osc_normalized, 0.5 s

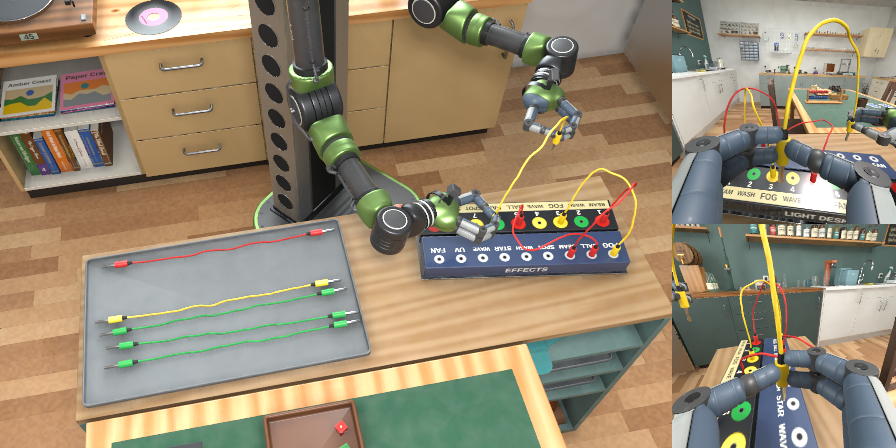R 576 -200 164, 82 56 -14, 57 -82 6, 4, tips 0 -12 126, 12 8 131, -12 9 131. L 581 25 224, 71 -70 -9, -70 -71 -6, 3, tips 0 9 126, 12 -10 130, -12 -12 131. Base. Camera 823 -1044 1269, -37 46 -81, 78 62 0

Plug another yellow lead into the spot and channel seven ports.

[0.104, 0.050, -0.273, -0.037, 0.026, 0.000, 1.00, 0.000, 0.000, 0.000, 0.000, 0.000, 0.000, 0.000, 0.000, 0.000, 0.083, 0.061, -0.046, -0.004, 0.006, 0.000, 1.00, 0.000, 0.000, 0.000, 0.000, 0.000, 0.000, 0.000, 0.000, 0.000, 0.000, 0.000, 0.000]
